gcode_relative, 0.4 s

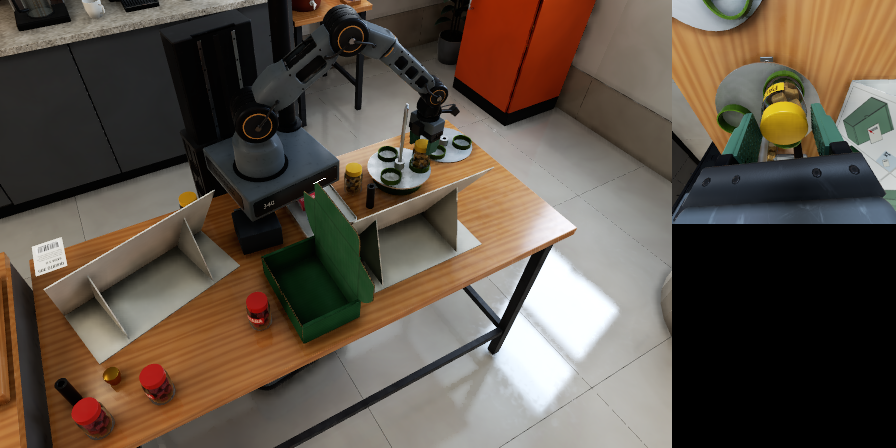R 231 484 941, 0 -1 -100, 100 4 0, 62. Base. Camera 1053 -457 1864, -55 41 -73, 59 81 0

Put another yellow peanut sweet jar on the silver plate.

G91 G1 X6.0 Y5.5 Z64.7 A0.0 B0.0 C1.0 S75.8
